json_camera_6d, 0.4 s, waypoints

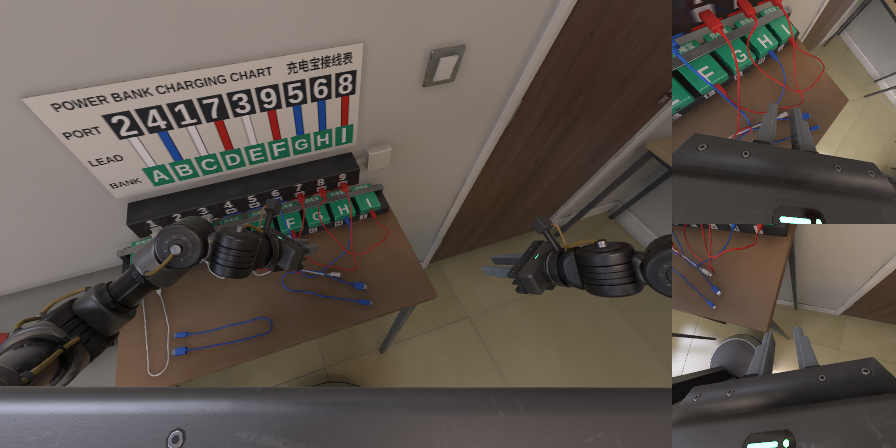R 350 92 671, -40 10 91, 73 -57 38, 27. L -64 51 694, 53 2 85, 78 39 -49, 19. Base. Head 0 56. Camera 771, 0 -56 -83
{"right": {"position": [0.350, 0.092, 0.671], "rotation": [-0.554, -0.818, -0.156, 0.730, -0.567, 0.381], "gripper": 0.027}, "left": {"position": [-0.064, 0.051, 0.694], "rotation": [0.340, -0.921, -0.193, 0.780, 0.390, -0.489], "gripper": 0.019}, "base": [0.000, 0.000, 0.000], "head": [0.002, 0.978]}

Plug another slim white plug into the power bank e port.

{"right": {"position": [0.351, 0.091, 0.671], "rotation": [-0.554, -0.818, -0.156, 0.730, -0.567, 0.382], "gripper": 0.027}, "left": {"position": [-0.032, 0.086, 0.729], "rotation": [0.697, -0.674, -0.245, 0.445, 0.675, -0.589], "gripper": 0.019}, "base": [0.000, 0.000, 0.000], "head": [0.002, 0.978]}
